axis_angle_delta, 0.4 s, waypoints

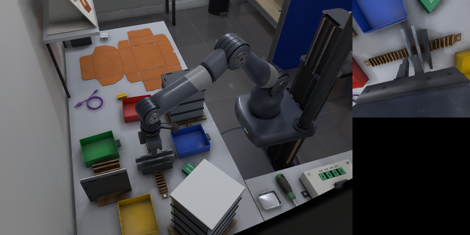R 621 185 74, 0 0 -100, -4 100 0, 16. Base. Camera 686 800 969, -16 -64 -76, -97 25 -1

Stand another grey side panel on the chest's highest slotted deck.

position: -0.1 -0.1 -3.5
